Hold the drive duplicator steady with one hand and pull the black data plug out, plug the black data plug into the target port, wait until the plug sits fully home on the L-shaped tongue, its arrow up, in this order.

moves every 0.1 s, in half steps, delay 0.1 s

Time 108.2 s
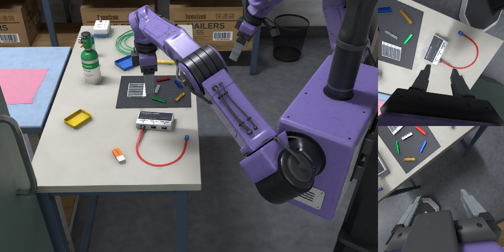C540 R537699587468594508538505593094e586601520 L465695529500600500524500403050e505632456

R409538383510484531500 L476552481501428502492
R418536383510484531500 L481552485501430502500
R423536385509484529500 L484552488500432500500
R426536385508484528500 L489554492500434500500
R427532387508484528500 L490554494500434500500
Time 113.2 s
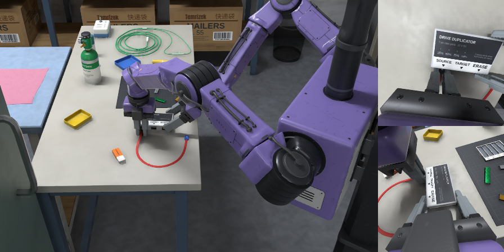C540 R479732535423564505508501600070e572638563 L459735523500600501599500489013e503645461

R500500500 L508500489
R499500498500498500500 L521500498
L531498504
L535498506
R501500497 L533498507
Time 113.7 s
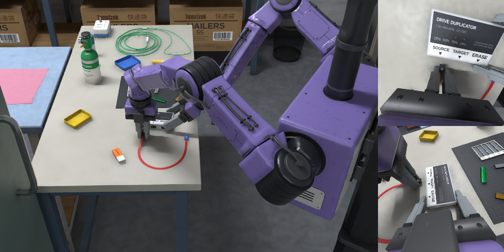C540 R478732537424564509512500599070e571638563 L461736520501600500599499489013e504641460

L530500509
L521500509
R499500498 L512500505
hold
hold
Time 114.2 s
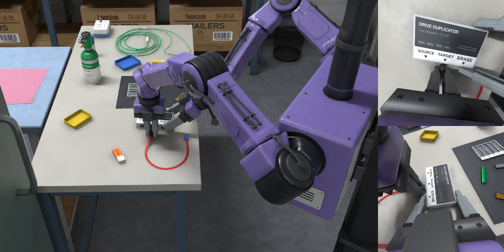C540 R478732537424564509512500599070e571638563 L467735522501600499599499489013e507639461

hold
L498500505
L498500510
L499500512
L501500511
R499500498500498500500 L501500511
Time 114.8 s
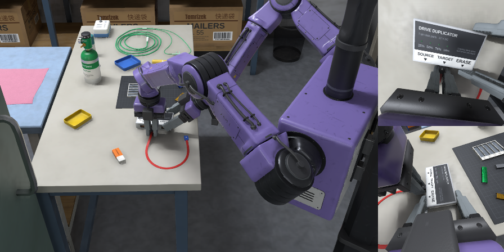C540 R478732537424564509511500599070e571638563 L467735523501600499599499489013e507640462

R500500496 L502500512
R499500494500494500500 L501500515
R499500489500492500500 L502500517
R497500486500490500500 L503500519
R498500483 L503500519
